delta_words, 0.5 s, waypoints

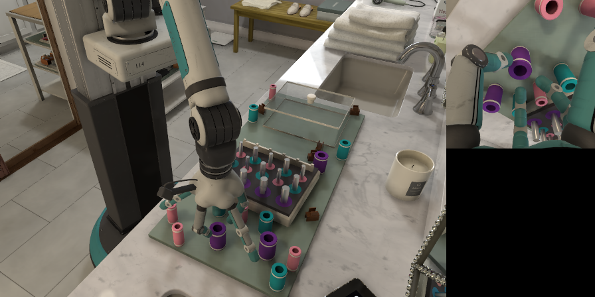R -13 583 484, 0 100 0, 57 0 82, 44, tips 0 -30 146, 112 -37 130, 18 24 146, -18 24 146, -112 -37 130. Base. Camera 672, 0 62 78, 100 0 0

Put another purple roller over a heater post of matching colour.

R right 1 down 30 near 1 cw 2 close 2t500503500i499500501m499499500r502498500l501500501 B500500500
